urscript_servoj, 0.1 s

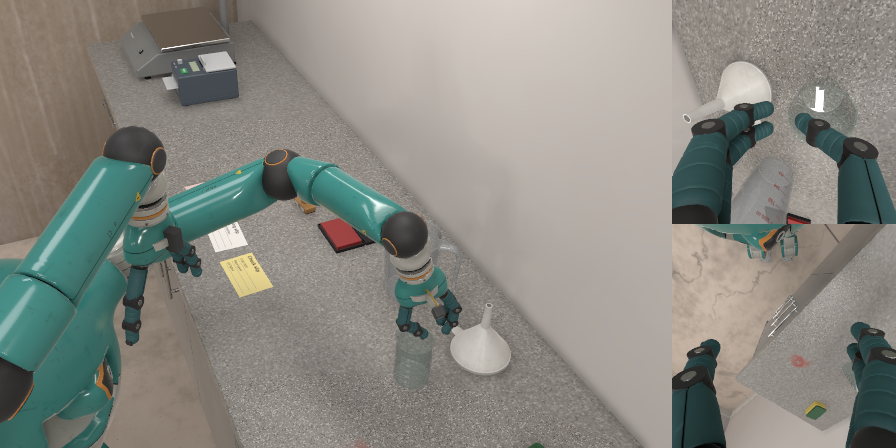R joints 158 37 -71 84 136 -106 3, 299 56 1235, 0 0 -100, 0 100 0, 126, tips 0 -75 146, 12 74 147, -12 74 147. L joints 122 72 -86 77 -90 89 -112, 635 348 1025, 24 18 -95, -76 -58 -30, 21, tips 0 20 145, 12 -18 146, -12 -18 146. Torso joints 410. Camera 779 -524 1914, -28 74 -61, 93 36 1
servoj([2.7597, 0.6505, -1.2387, 1.4717, 2.3812, -1.8458, 0.0446]) # right
rq_move(0) # right
set_thumb([0.000, -0.075, 0.146]) # right
set_index([0.012, 0.074, 0.147]) # right
set_middle([-0.012, 0.074, 0.147]) # right
servoj([2.1232, 1.2558, -1.4924, 1.3398, -1.5639, 1.5456, -1.9462]) # left
rq_move(213) # left
set_thumb([0.000, 0.020, 0.145]) # left
set_index([0.012, -0.018, 0.146]) # left
set_middle([-0.012, -0.018, 0.146]) # left
set_torso([0.410])

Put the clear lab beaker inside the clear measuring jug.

servoj([2.0921, 1.2533, -1.4954, 1.3608, -1.5758, 1.5123, -1.9242]) # left
set_thumb([0.000, 0.020, 0.146]) # left
set_index([0.012, -0.018, 0.147]) # left
set_middle([-0.012, -0.018, 0.147]) # left
